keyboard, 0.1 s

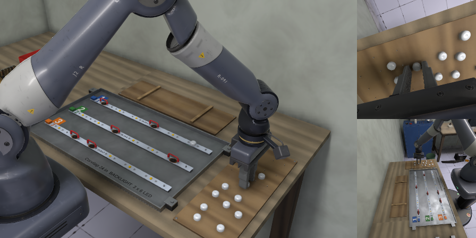R 170 621 685, 1 100 0, -61 1 -79, 24. Base. Camera 640, 0 55 84, 100 -1 0

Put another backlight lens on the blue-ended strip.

> f2
